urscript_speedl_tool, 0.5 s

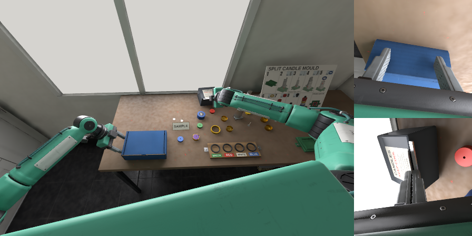R 224 612 640, -9 69 72, 8 73 -68, 1. L -291 661 339, 45 89 1, -3 0 100, 72. Base. Head -12 52. Camera 709, 0 79 61, 100 0 0

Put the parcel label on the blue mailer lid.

speedl(in_tool([0.000, -0.061, -0.044, 0.00, 0.00, 0.00]), a=5) # right
rq_move(255) # right
speedl(in_tool([-0.001, 0.000, 0.000, 0.00, 0.00, 0.00]), a=5) # left
rq_move(89) # left
set_base([0.000, 0.000, 0.000])
set_head([0.00, 0.00])
